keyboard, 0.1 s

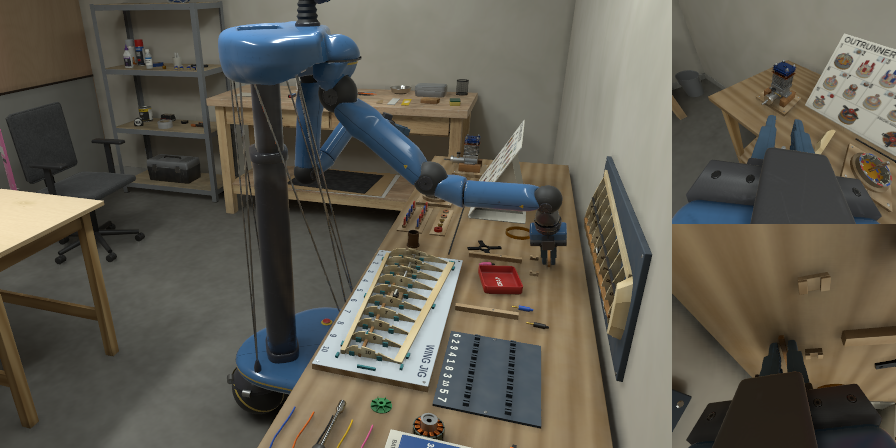R 602 734 1418, 24 93 27, -93 14 34, 13. L 275 546 2222, 92 34 18, 19 0 -98, 24. Base. Camera 752, -1 40 92, 100 2 0

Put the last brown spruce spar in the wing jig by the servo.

R> z8
